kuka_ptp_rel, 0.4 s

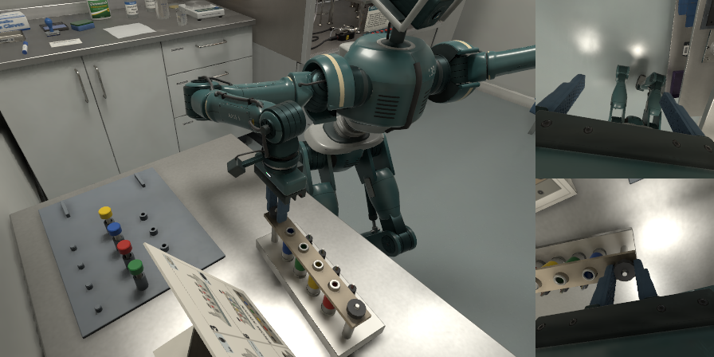R joints 51 94 -34 112 99 -104 99, 330 -456 122, 0 0 -100, -98 -20 0, 27. L joints 120 41 -78 100 -60 115 -112, 377 177 289, 0 0 -100, 0 -100 0, 110. Torso joints 258. Base. Camera 774 -655 606, -72 28 -63, 35 94 3

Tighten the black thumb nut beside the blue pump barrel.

R: PTP_REL {A1 -1.49, A2 -0.26, A3 1.56, A4 0.23, A5 -0.52, A6 -0.40, A7 46.50}
R: GRIP(0.0)
